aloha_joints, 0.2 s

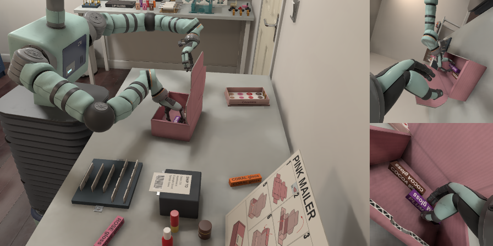R joints 76 38 -68 106 70 -107 119, 533 -43 29, 0 0 -100, 100 -6 0, 28, tips 12 19 105, 18 60 105, 3 60 106. L joints 67 68 -45 92 150 -68 -64, 554 162 170, 29 -40 -87, 21 91 -34, 34, tips 13 -16 105, 18 -63 106, 4 -62 106. Torso joints 183. Base. Camera 771 -1044 726, -16 81 -56, 98 20 1
[1.176, 1.184, -0.793, 1.611, 2.622, -1.181, -1.112, 0.42, 0.013, -0.016, 0.105, 0.018, -0.063, 0.106, 0.004, -0.062, 0.106, 1.331, 0.659, -1.191, 1.856, 1.213, -1.859, 2.084, 0.35, 0.012, 0.019, 0.105, 0.018, 0.060, 0.105, 0.003, 0.060, 0.106, 0.183, 0.000, 0.000, 0.000]

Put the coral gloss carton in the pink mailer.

[1.176, 1.184, -0.793, 1.612, 2.622, -1.181, -1.112, 0.43, 0.013, -0.015, 0.104, 0.018, -0.063, 0.106, 0.004, -0.062, 0.106, 1.390, 0.683, -1.154, 1.895, 1.325, -1.933, 2.114, 0.37, 0.013, 0.019, 0.105, 0.018, 0.061, 0.105, 0.003, 0.060, 0.105, 0.183, 0.000, 0.000, 0.000]
